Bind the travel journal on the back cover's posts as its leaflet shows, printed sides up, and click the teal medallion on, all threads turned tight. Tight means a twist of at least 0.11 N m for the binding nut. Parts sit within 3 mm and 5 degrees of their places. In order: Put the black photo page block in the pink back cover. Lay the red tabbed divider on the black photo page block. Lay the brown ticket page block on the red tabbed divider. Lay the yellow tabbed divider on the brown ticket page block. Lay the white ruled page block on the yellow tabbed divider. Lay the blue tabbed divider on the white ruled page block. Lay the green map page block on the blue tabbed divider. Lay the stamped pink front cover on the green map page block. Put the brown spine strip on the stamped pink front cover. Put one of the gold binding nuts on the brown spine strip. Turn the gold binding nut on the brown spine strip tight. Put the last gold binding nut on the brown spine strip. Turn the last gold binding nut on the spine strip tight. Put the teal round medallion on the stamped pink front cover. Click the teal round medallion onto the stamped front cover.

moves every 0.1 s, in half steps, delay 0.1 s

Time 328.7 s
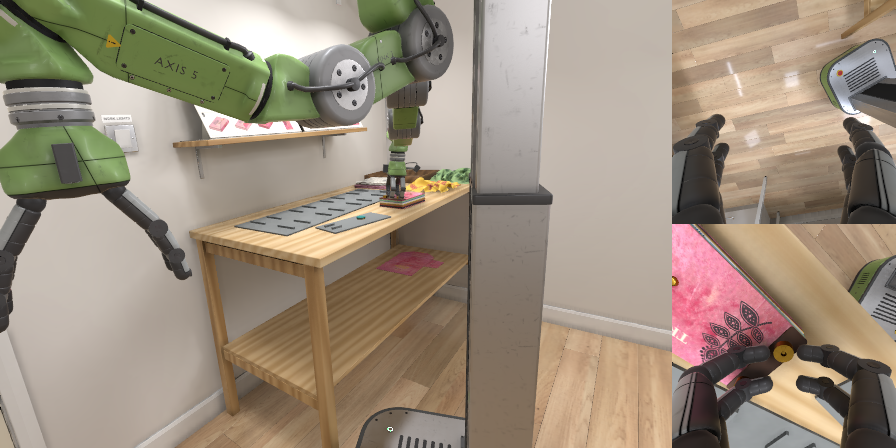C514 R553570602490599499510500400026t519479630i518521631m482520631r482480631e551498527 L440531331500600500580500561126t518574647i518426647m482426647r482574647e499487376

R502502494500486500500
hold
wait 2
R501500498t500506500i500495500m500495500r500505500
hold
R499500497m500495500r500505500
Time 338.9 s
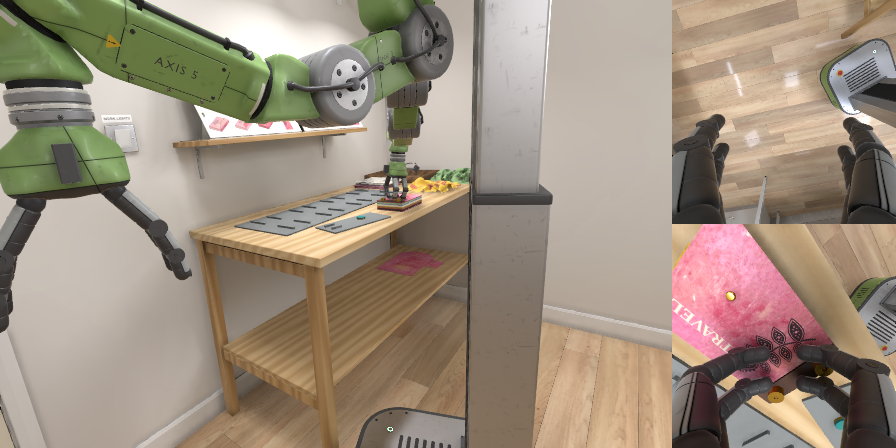C514 R553571601489599498521500402025t518479631i518520631m482520631r482480631e551498527 L440531331500600500580500561126t518574647i518426647m482426647r482574647e499487376

hold
R501496498
R501494498
R501490498
R503486499
R502482501
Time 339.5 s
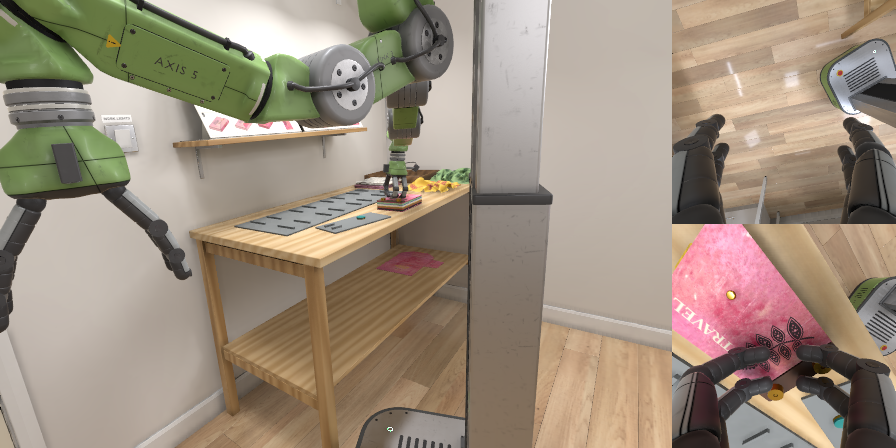C514 R553570601489599498521500402025t518479631i518520631m482520631r482480631e551498526 L440531331500600500580500561126t518574647i518426647m482426647r482574647e499487376

R500480500
R501480498
R501486498
R501492498
hold
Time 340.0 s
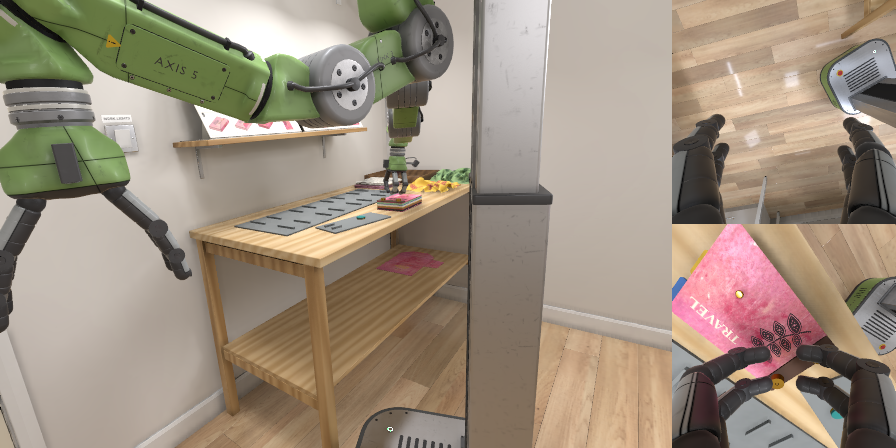C514 R553565601489599498520500402025t518479631i518520631m482520631r482480631e551497526 L440531331500600500580500561126t518574647i518426647m482426647r482574647e499487376

hold
hold
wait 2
R500498487
R498498474
R495500463
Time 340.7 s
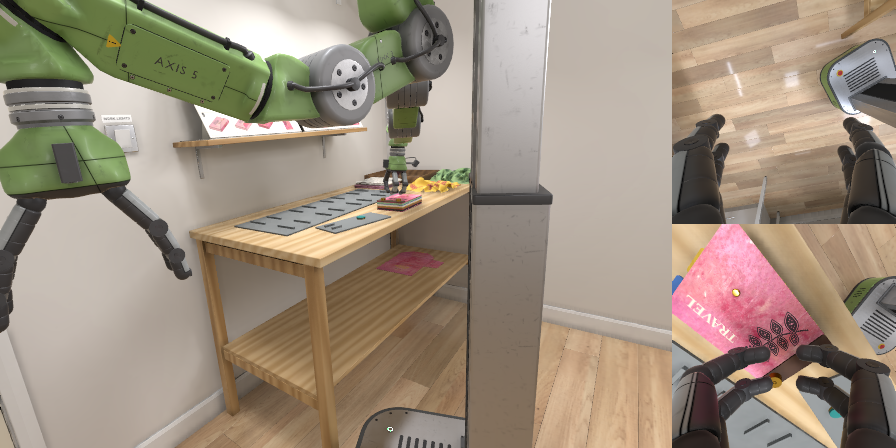C514 R553565599489599498520500402025t518479631i518520631m482520631r482480631e551497525 L440531331500600500580500561126t518574647i518426647m482426647r482574647e499487376

R493502456
R494502460
R495500469
R499500483
hold
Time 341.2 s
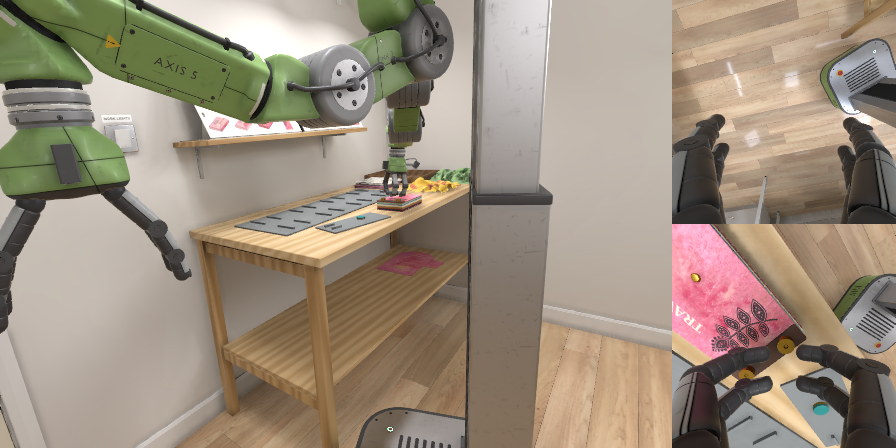C514 R551566590489599498521500402025t518479631i518520631m482520631r482480631e549501515 L440532331500600500580500561126t518574647i518426647m482426647r482574647e499487377

hold
hold
R501498498
hold
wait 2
R499504497
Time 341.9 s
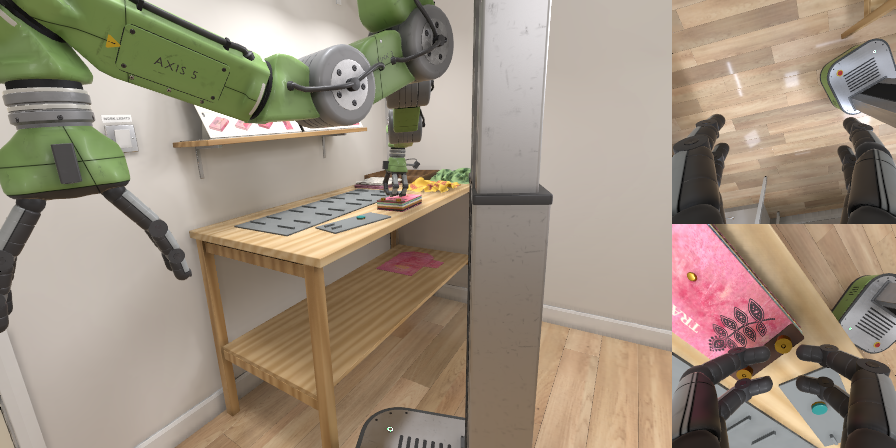C514 R551566590489599498521500402025t518479631i518520631m482520631r482480631e549501515 L440532331500600500580500561126t518574647i518426647m482426647r482574647e499487376

R499508497
R499510496
R499512497
R501512498
R503510499
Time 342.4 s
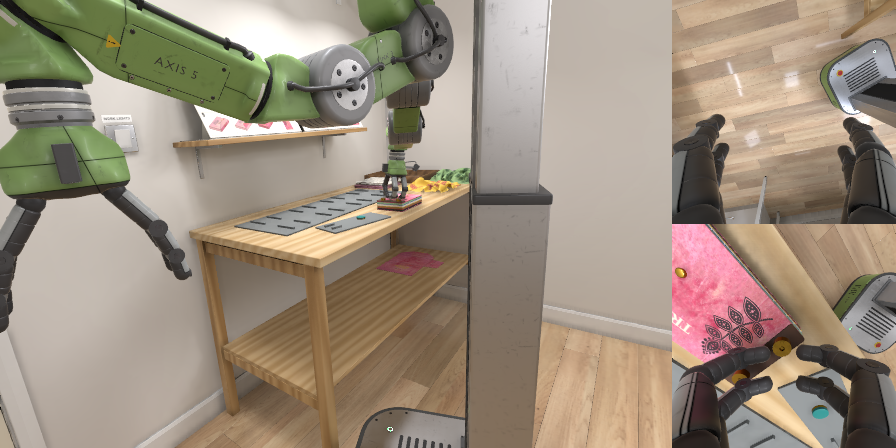C514 R551568589489599497521500402025t518479631i518520631m482520631r482480631e549502515 L440531331500600500580500561126t518574647i518426647m482426647r482574647e499487376

R501508498
R501506498
R501504498
hold
hold
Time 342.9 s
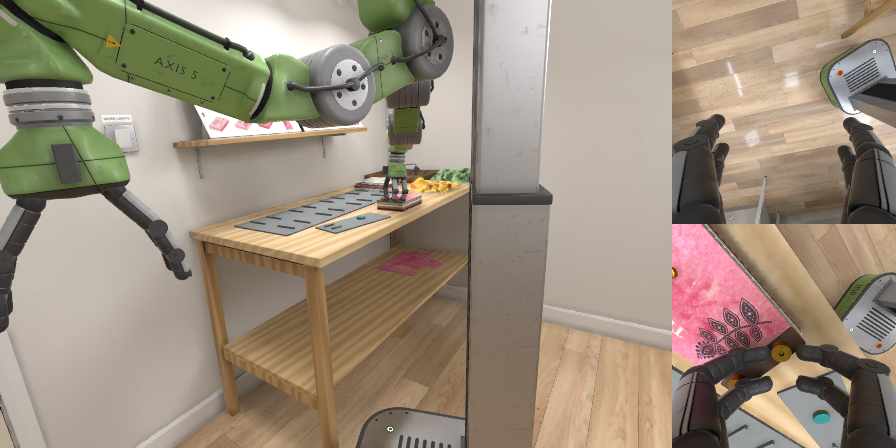C514 R551570589489599498521500402025t518479631i518520631m482520631r482480631e549502515 L440531331500600500580500561126t518574647i518426647m482426647r482574647e499487376

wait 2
R500500500t501505500i500495500m500495500r500505500
R499500502
R499500502t500505500i500495500m500495500r500505500
Rt500498500i500495500m500495500r500505500
Ri500499500m500495500r500505500
Rm500495500r500505500
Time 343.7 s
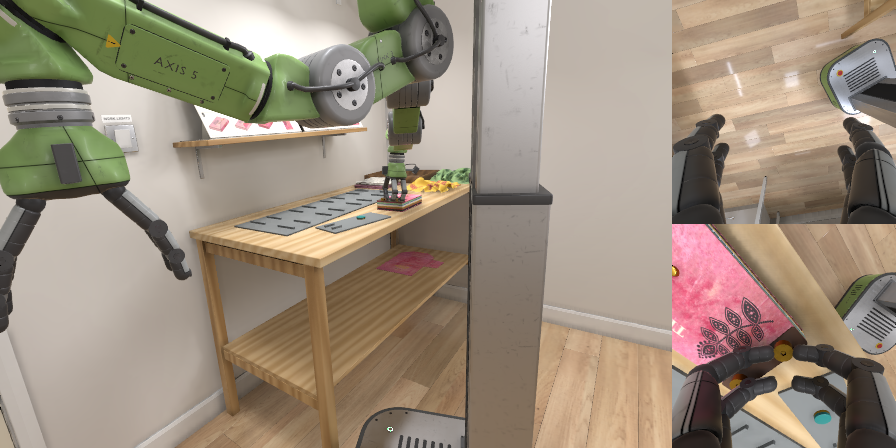C514 R551570590489599498521500402017t518483631i518516631m482515631r482485631e549502515 L440532331500600500580500561126t518574647i518426647m482426647r482574647e499487376

Rm500495500r500505500
R499500502500504500500m500495500r500505500
R501500504500528500500m500495500r500505500
R501500509500558500500t500503499i500498499m500499499r500501499
R503500511500588500500t500508497i500491495m500493495r500507495
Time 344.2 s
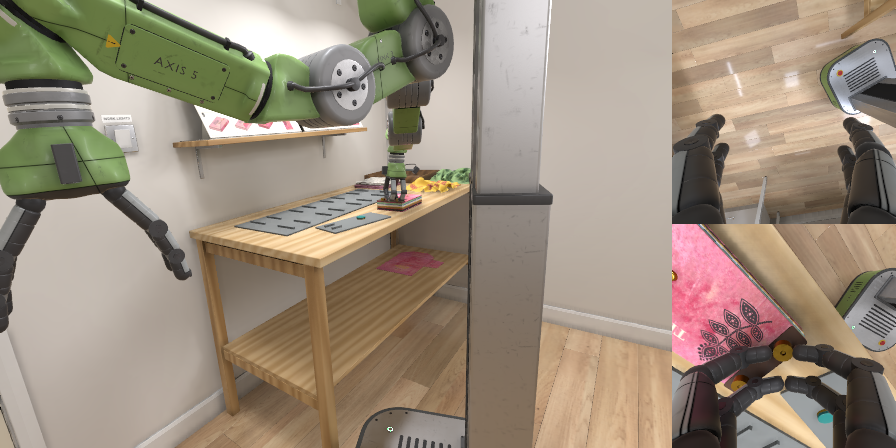C514 R551570590489599499512500401019t519481631i518516631m482507631r482492631e549502515 L440532331500600500580500561126t518574647i518426647m482426647r482574647e499487376

R504500514500606500500t500512494i500483491m500487490r500514490
R508500515500614500500t500514492i500480487m500483487r500518487
R510498514500616500500i500481488
R513498511500616500500t500514492i500479488m500483489r500517488
R517498507500616500500
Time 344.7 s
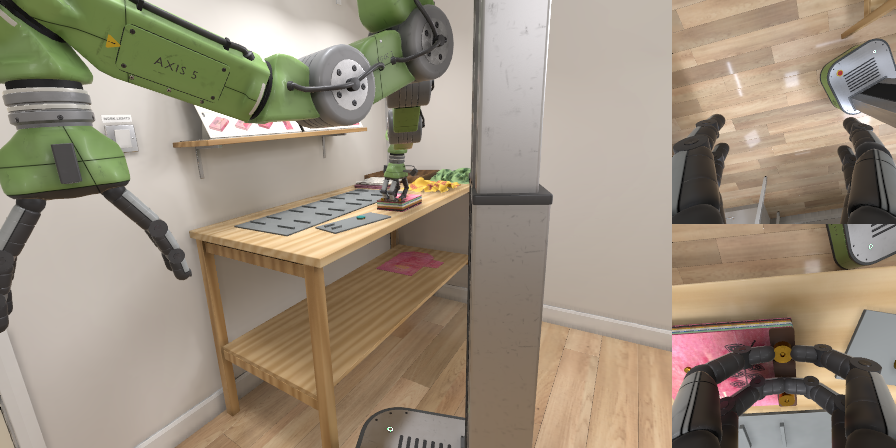C514 R552571594493599508426500433014t519484630i518514630m482505628r482495629e549501513 L440531331500600500580500561126t518574647i518426647m482426647r482574647e499487376

R518498502500618500500
R517498499500618500500
R518500495500616500500
R517500493500616500500
R514500488500616500500
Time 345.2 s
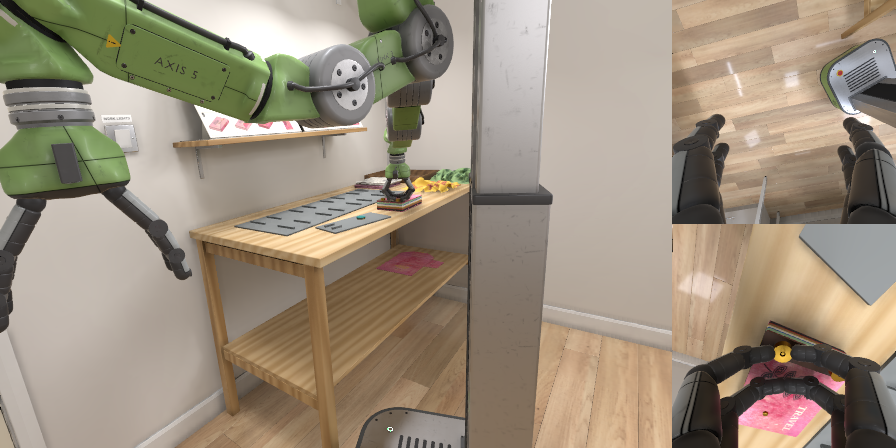C514 R557571595503599510406499534014t519485630i518514630m482505629r482495629e548499513 L440531331500600500580500561126t518574647i518426647m482426647r482574647e499487376

R513500485500616500500
R510500482498618499500
R506498481498618499500
R502498482500616500500
R500500481500616500500
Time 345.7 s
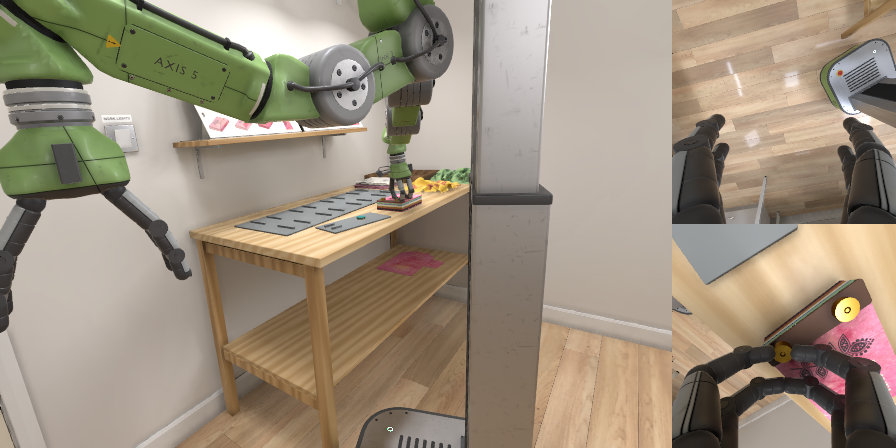C514 R560571591510599501487500599014t519485630i518514630m482505629r482495629e548495515 L440531331500600500580500561126t518574647i518426647m482426647r482574647e499487376

R495498482500616500500
R490498484500616500500e501488511
R487498488500618500500e503488511
R487498489500618500500
R485500493500616500500
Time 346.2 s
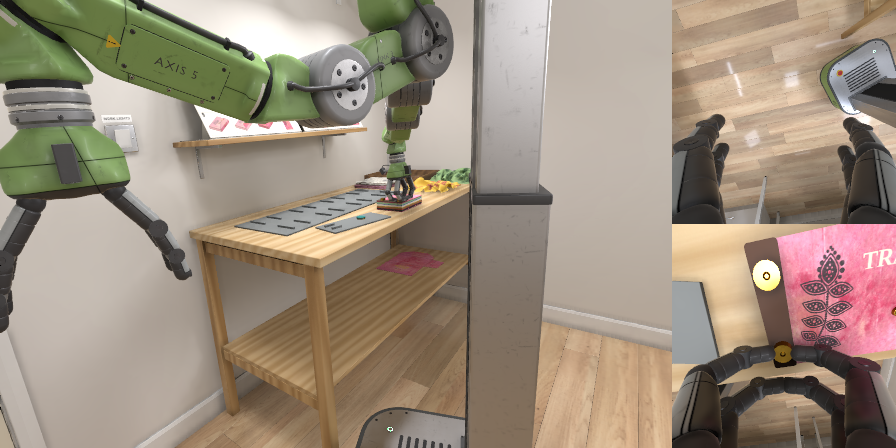C514 R558571587507599492581499558014t519485630i518514631m482505629r482495629e548491517 L440532331500600500580500561126t518574647i518426647m482426647r482574647e499486377

R484498497499616502500
R485498502499618502500
R486498506500614500500e504496501
R489498507500598500500e501506496
R492498506500576500500e501504496
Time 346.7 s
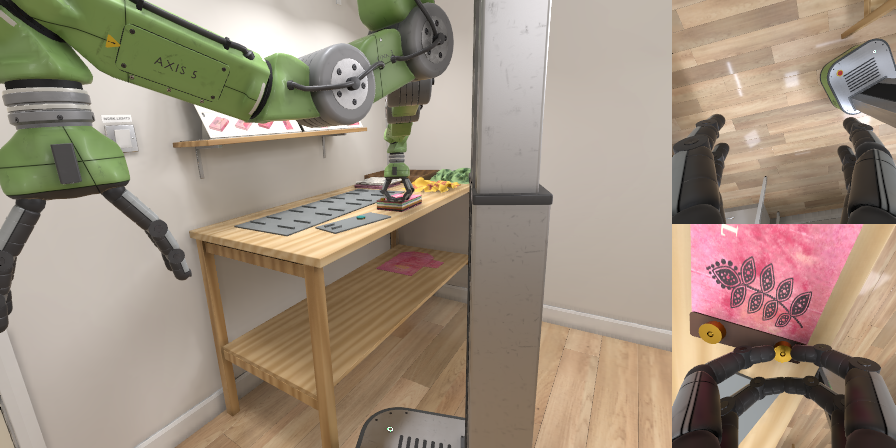C514 R553571586496599490590499456014t519485630i518514631m482505629r482495629e549487519 L440532331500600500580500561126t518574647i518426647m482426647r482574647e499487376

R496498505500542500500
hold
R502498501502502501500
hold
hold
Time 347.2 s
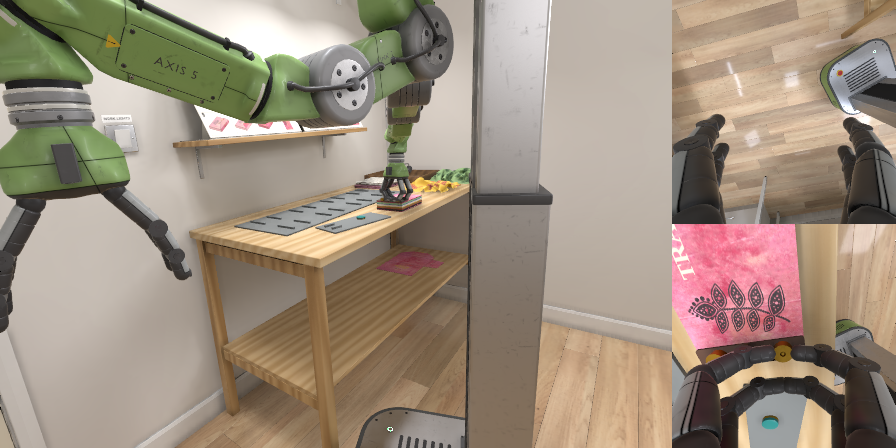C514 R552571587493599492569499427014t519485630i518514631m482505629r482495629e549487518 L440531331500600500580500561126t518574647i518426647m482426647r482574647e499487376

R501498498t500511494i500484491m500487492r500513492
Rt500504498i500494497m500495497r500505497
Rt500499500i500500501m500500501r500499500
Rt500499500i500501500m500501500
Rt500498500i500502500m500502500r500499500
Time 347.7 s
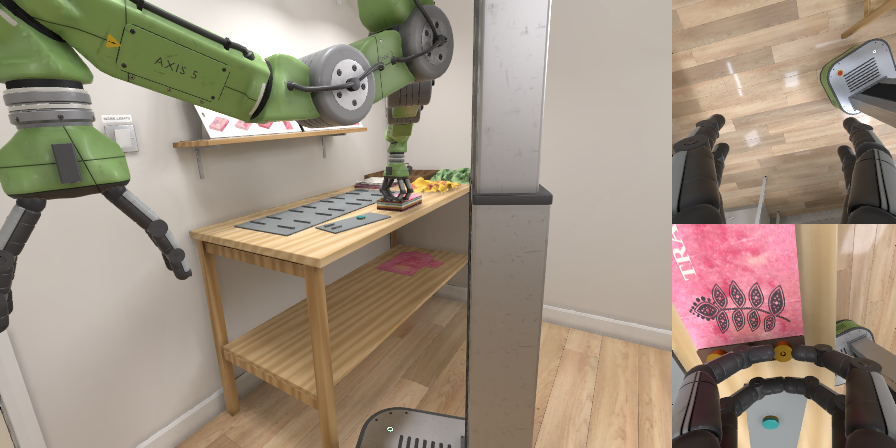C514 R552570587493599493569500427016t519483631i518515631m482506629r482493630e549487518 L440531331500600500580500561126t518574647i518426647m482426647r482574647e499487377

Rt500498499i500502499m500502499r500498499
Rt500495500i500505500m500507500r500493500
Rt500494500i500507500m500512501r500488501
Rt500498500i500504500
Rt499501500
Rm500503501
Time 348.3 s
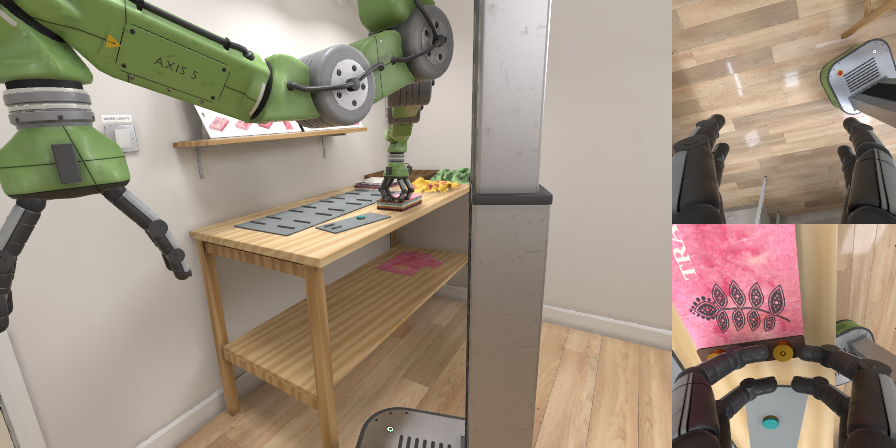C514 R552570587493599493569500427028t519477631i518522631m482517630r482483630e549487518 L440531331500600500580500561126t518574647i518426647m482426647r482574647e499487376

hold
Rt500501500r500499500
Rm500501500
Ri500499500
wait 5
R503498499500496500500
R505496497500470500500
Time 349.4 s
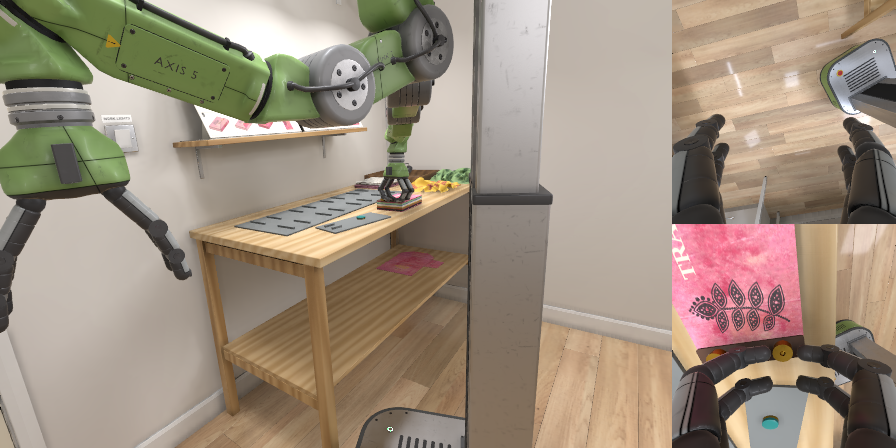C514 R552571587493599493569500428025t518480631i518521631m482520631r482480631e549487518 L440531331500600500580500561126t518574647i518426647m482426647r482574647e499487376

R508496494500442500500
R513496493500412500500
R516498495500392500500
R518500495500384500500
R519498500500382500500
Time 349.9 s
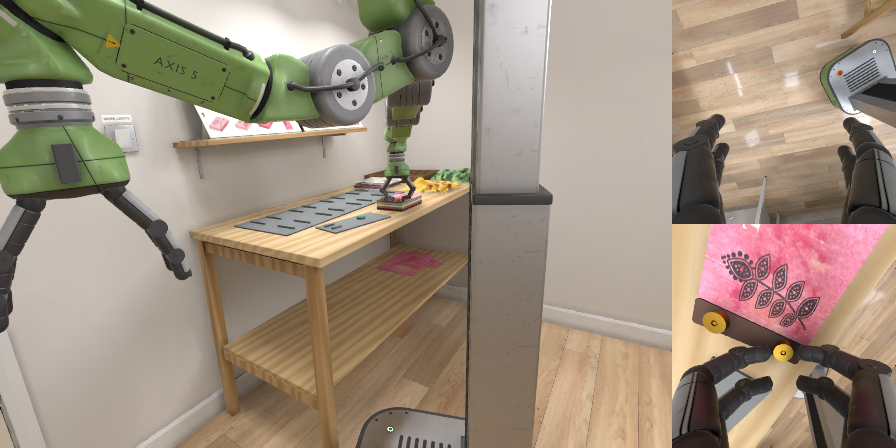C514 R555570586499599490600500491025t518480631i518521631m482520631r482480631e549489518 L440531331500600500580500561126t518574647i518426647m482426647r482574647e499487376

R518498503500384500500
R517498507500382500500
R514500509500382500500
R510500514500382500500
R508500515500382500500
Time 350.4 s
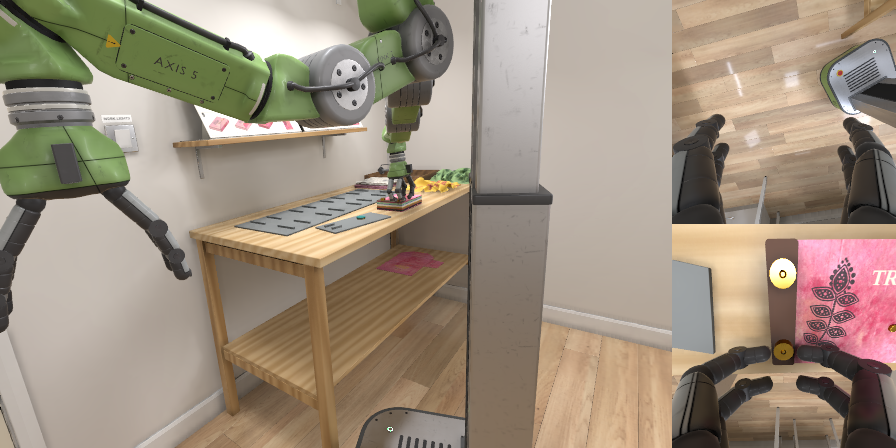C514 R559570588509599494553500585025t518480631i518521631m482520631r482480631e548493516 L440531331500600500580500561126t518574647i518426647m482426647r482574647e499487376

R503498516500382500500
R502498515500382500500
R497500516502382501500
R493500515502382501500
R489500513500384500500
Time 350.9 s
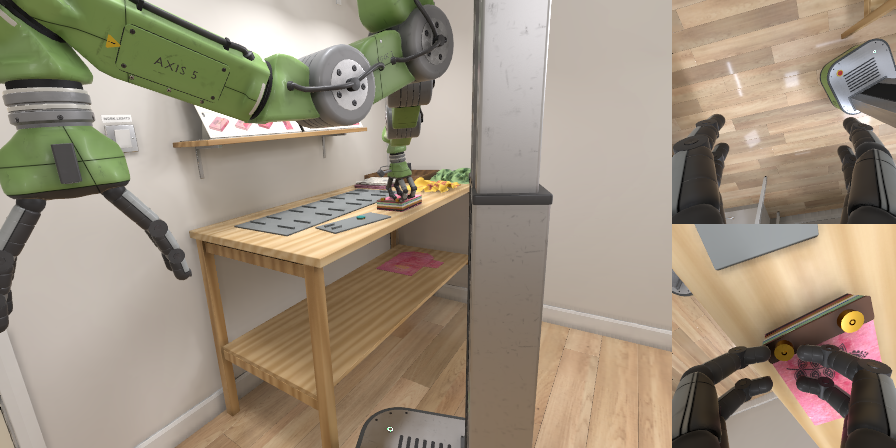C514 R559570593509599506449500586025t518480631i518521631m482520631r482480631e548497514 L440532331500600500580500561126t518574647i518426647m482426647r482574647e499487376

R488498511500384500500
R485498508502382501500
R485500502500382500500
R484498499500382500500
R485498495502382501500
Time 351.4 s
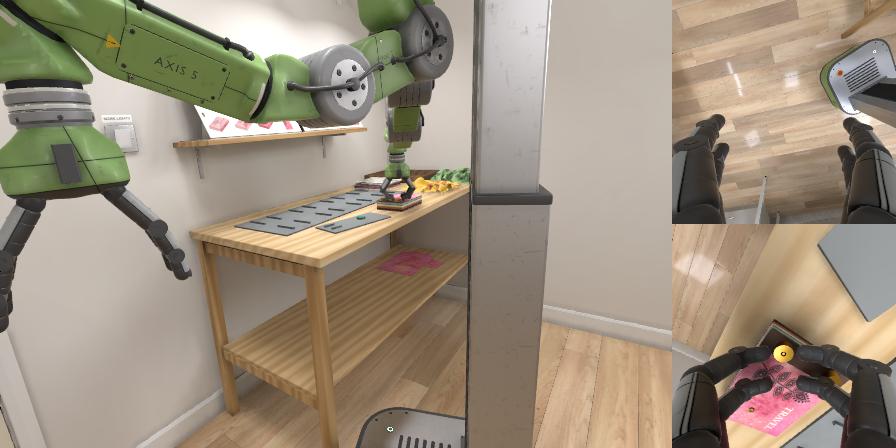C514 R555570595499599510400500494025t518480631i518521631m482520631r482480631e548500512 L440532331500600500580500561126t518574647i518426647m482426647r482574647e499487376

R486500491500382500500
R487500488500382500500
R490498486500382500500
R493500483500382500500
R497498484500386500500
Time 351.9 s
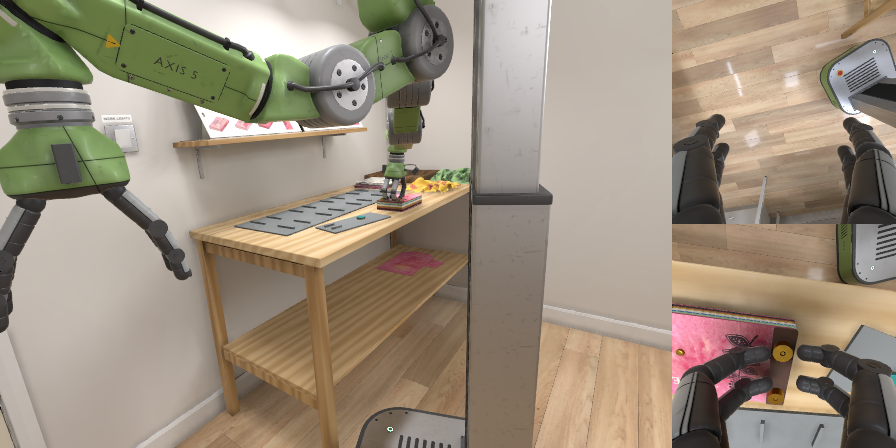C514 R551570592491599504460500409025t518480631i518521631m482520631r482480631e549501513 L440531331500600500580500561126t518574647i518426647m482426647r482574647e499487376

R500500485500402500500
R502502488500424500500
R501504490499456502500
hold
hold
